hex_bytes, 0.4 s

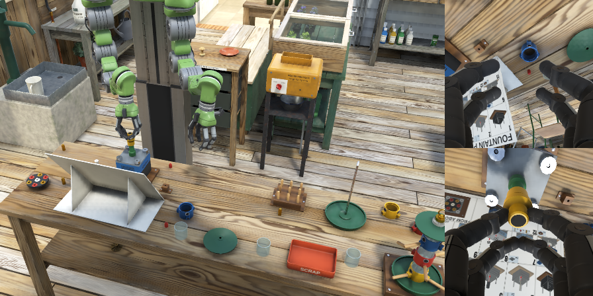R -382 1033 1529, 1 98 -20, 100 -1 -2, 15, tips 18 -16 146, 18 15 146, -18 5 143, -18 -6 143. L -74 974 1398, -16 98 -13, 61 0 -79, 44, tips 18 30 146, 18 -30 147, -18 -29 146, -18 30 147. Base. Camera 1270, 1 58 81, 100 -1 0

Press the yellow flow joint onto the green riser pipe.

8357FA8BA8127FE7FEFEB8008008008008008008008008008008008008037FE7FD800800800A6F800800800800800800800800800800800800800800800
